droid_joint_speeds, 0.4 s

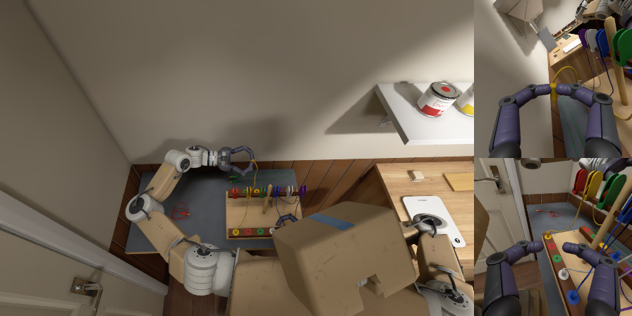R joints 65 28 -103 136 1 -33 150, 227 90 159, 14 95 -30, 99 -14 0, 27, tips 0 -22 130, 0 22 130. L joints 55 58 -48 91 -42 44 114, 458 193 237, 18 -97 -14, -86 -9 -51, 4, tips 0 11 129, 0 -9 130. Torso joints 506. Base. Camera -75 182 1012, 57 9 -82, 15 -99 0

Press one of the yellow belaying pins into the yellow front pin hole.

[0.00, 0.00, 0.00, 0.00, 0.00, 0.00, 0.00, 0.78, 0.000, 0.000, 0.000, 0.000, 0.000, 0.000, -0.52, -0.28, 0.01, -0.21, 0.00, -0.04, 0.54, 1.00, 0.000, 0.000, 0.000, 0.000, 0.000, 0.000, 0.000, 0.000, 0.000, 0.000]
